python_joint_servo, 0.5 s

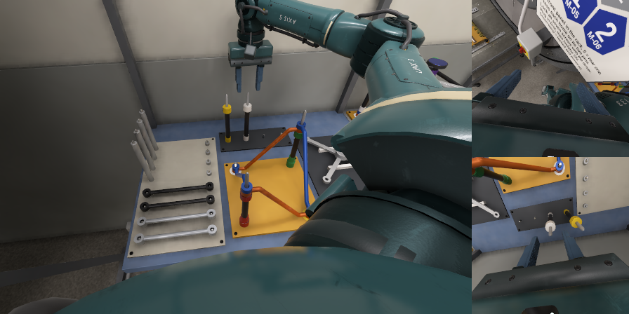R joints 87 64 -82 71 -93 94 -140, 503 -477 214, -1 1 -100, 53 85 0, 46. L joints 77 129 7 126 151 -110 41, 107 322 525, 54 -2 -84, 9 -99 8, 110. Torso joints 490. Base. Head -42 48. Camera 88 -53 560, 50 -45 -74, -67 -74 0
right.servo_j([1.512, 1.110, -1.435, 1.246, -1.615, 1.647, -2.445])
right.gripper.move(0.046)
left.servo_j([1.348, 2.244, 0.115, 2.203, 2.630, -1.921, 0.716])
left.gripper.move(0.110)
torso.move(0.490)
base.move(0.000, 0.000, 0.000)
head.move(-0.733, 0.838)

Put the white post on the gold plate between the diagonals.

right.servo_j([1.382, 1.108, -1.458, 1.246, -1.626, 1.492, -2.443])
left.servo_j([1.350, 2.244, 0.114, 2.203, 2.630, -1.922, 0.716])
head.move(-0.730, 0.838)
